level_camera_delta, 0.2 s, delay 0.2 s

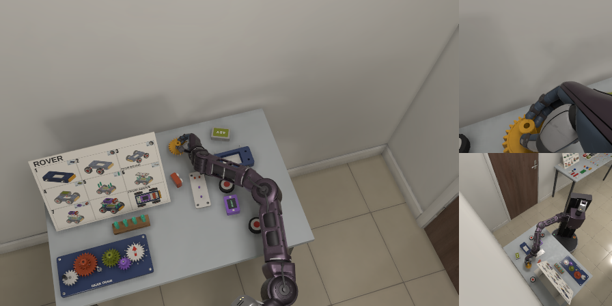R -157 1574 938, -70 67 26, 35 0 94, 16, tips 12 22 105, 20 51 106, 5 50 105, -8 34 51, -18 33 46. Base. Camera 1646, 2 87 50, 100 -2 0

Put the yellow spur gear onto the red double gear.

R495398493500501500485t502512497i499493498m500496498r500501497l500501498 B500500500
